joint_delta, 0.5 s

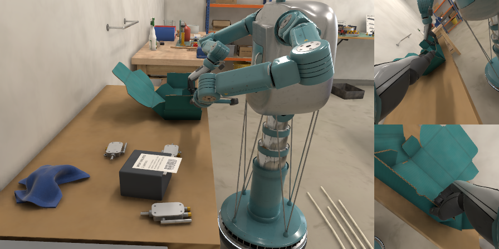R joints 68 24 -91 126 28 -100 96, 375 -42 905, -6 0 -100, 100 2 -6, 0, tips 16 38 124, 21 49 125, 4 51 124. L joints 38 82 -55 107 128 -49 -80, 370 304 915, 5 -21 -98, -21 95 -21, 29, tips 56 -104 74, 27 -143 97, 4 -153 103. Torso joints 332. Base. Camera 415 1293 1331, 0 -92 -40, -100 -1 2

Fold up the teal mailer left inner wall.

R497501497496498505499500t504526489i497477487m501496499 L625413496586287410774501t500500500i500500499m501498497 B500500500
